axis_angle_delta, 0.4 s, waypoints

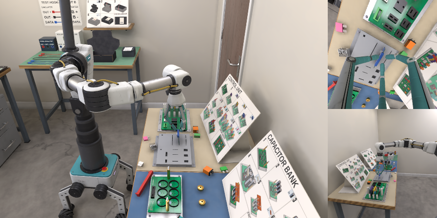R 608 -238 82, 10 0 -99, 99 6 10, 24, tips 0 -18 199, 16 9 199, -16 9 199. Base. Camera 651 -1263 799, -10 86 -51, 99 10 -2

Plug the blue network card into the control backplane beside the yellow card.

position: 0.0 0.0 -1.9; rotation: 0.26 -0.96 0.13 0.6; gripper: 2.0; thumb: 0.0 0.3 0.0; index: -0.2 -0.1 0.0; middle: 0.2 -0.1 0.0
base: 0.0 0.0 0.0
